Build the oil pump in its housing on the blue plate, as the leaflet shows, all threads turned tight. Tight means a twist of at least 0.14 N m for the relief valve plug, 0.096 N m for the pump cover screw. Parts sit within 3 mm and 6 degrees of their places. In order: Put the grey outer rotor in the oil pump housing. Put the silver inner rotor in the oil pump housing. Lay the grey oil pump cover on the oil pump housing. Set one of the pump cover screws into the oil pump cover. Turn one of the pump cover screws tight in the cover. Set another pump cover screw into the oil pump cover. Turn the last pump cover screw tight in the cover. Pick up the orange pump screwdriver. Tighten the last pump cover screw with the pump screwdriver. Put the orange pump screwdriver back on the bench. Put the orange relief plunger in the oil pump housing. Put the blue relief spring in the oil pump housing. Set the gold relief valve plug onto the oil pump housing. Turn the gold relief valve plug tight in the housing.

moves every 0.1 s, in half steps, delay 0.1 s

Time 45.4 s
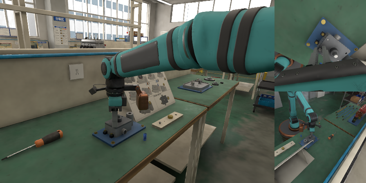C516 R484579405500600500462500593015

R501498496502368500500
R501496496502368500500
R499496496502368500500
R500496498500368500500
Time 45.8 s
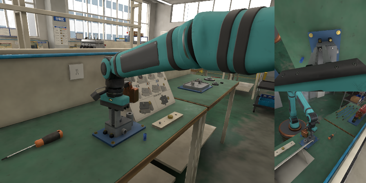C516 R484579405500600500410500543015

R501498498500368500500
R501498498500368500500
R501498498500368502500
R500496498500370502500
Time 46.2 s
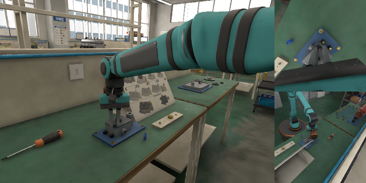C516 R484579405500600500408500462015

R501496498500370500500
R501496498500368500500
R501498498500368500500
R500498498500368500500
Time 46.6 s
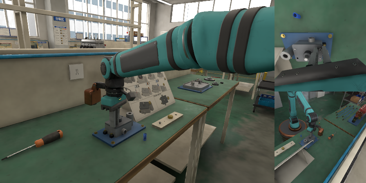C516 R484579405500600500466500406015

R500498498500368500500
R500496498500368500500
R501496498500384500500
R501496498500462500500
